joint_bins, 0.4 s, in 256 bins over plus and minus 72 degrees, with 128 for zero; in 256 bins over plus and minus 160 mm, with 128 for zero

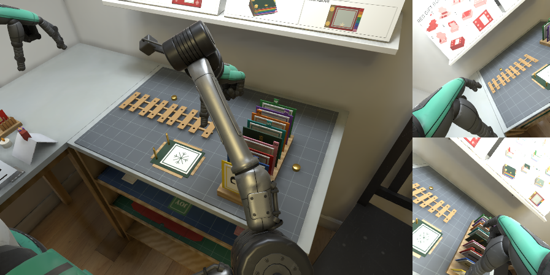R joints 109 50 -57 103 -108 101 -135, 552 -207 280, 0 0 -100, 100 0 0, 72, tips 15 -12 123, 16 105 124, 6 43 74, -10 40 66, -22 39 60. L joints 112 55 -44 108 81 -115 45, 465 244 350, 0 0 -100, -100 0 0, 96, tips 15 12 123, 24 -105 124, 6 -106 125, -10 -40 66, -22 -39 59. Torso joints 159. Base. Camera 134 -443 667, 59 38 -71, 50 -87 -6

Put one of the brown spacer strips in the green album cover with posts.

128 129 128 128 128 127 127 190 128 128 128 128 128 128 128 128 128 128 128 128 128 128 128 128 127 127 128 128 128 128 255 128 128 128 128 128 128 128 128 128 128 128 128 128 128 128 128 147 106 120
